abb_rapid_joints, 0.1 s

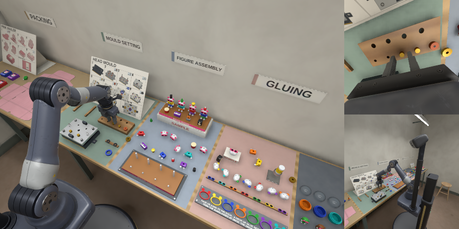R joints -13 51 74 0 55 15, 572 117 855, 0 0 -100, -3 -100 0, 33. Torso joints 491. Base. Camera 48 -525 1736, 61 29 -74, 43 -90 0
MoveAbsJ [-12.9,51.5,73.6,-0.1,54.8,14.7], vmax, fine, tool0;
g_MoveTo 33.3;
Set_torso [491.1];
Set_base [0.0,0.0,0.0];

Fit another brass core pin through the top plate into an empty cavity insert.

MoveAbsJ [-12.9,52.0,73.6,-0.1,54.3,14.6], vmax, fine, tool0;
